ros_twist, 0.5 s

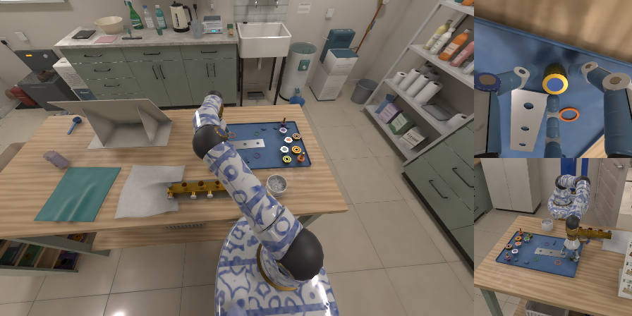R 627 200 908, -1 1 -100, 97 -25 -1, 45, tips 0 -30 147, 26 15 147, -26 15 146. Base. Head -4 54. Camera 13 146 1587, 59 -4 -81, -7 -100 0

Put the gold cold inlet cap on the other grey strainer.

twist: {linear: {x: 0.000, y: 0.002, z: -0.003}, angular: {x: 0.00, y: 0.00, z: 0.02}}
gripper: {position: 0.038}
thumb: {thumb_x: 0.000, thumb_y: 0.011, thumb_z: 0.000}
index: {index_x: -0.010, index_y: -0.004, index_z: 0.000}
middle: {middle_x: 0.010, middle_y: -0.004, middle_z: -0.001}
cmd_vel: {linear: {x: 0.000, y: 0.000}, angular: {z: 0.000}}
head: {pan: 0.00, tilt: 0.00}
